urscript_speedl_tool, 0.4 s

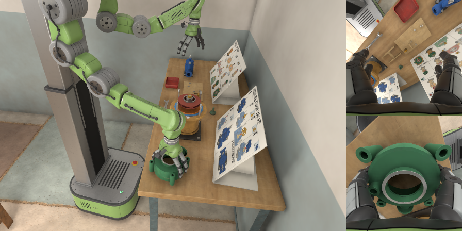R 22 796 658, -1 100 0, -81 -1 58, 126, tips 19 -71 146, 18 71 146, -18 72 145, -18 -72 145. L 131 533 1288, 0 100 0, 74 0 67, 126, tips 18 82 141, 18 -82 142, -18 -82 142, -18 82 142. Base. Camera 836, 3 62 78, 100 -5 0

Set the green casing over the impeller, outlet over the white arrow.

speedl(in_tool([-0.051, 0.016, -0.189, -0.01, 0.00, 0.65]), a=5) # right
rq_move(29) # right
set_thumb([0.000, 0.000, 0.000]) # right
set_index([0.000, -0.005, 0.000]) # right
set_middle([0.000, 0.000, 0.000]) # right
set_ring([0.000, 0.000, 0.000]) # right
speedl(in_tool([0.004, -0.002, -0.001, 0.00, 0.00, 0.00]), a=5) # left
rq_move(0) # left
set_thumb([0.000, 0.000, 0.000]) # left
set_index([0.000, 0.000, 0.000]) # left
set_middle([0.000, 0.000, 0.000]) # left
set_ring([0.000, 0.000, 0.000]) # left
set_base([0.000, 0.000, 0.000])
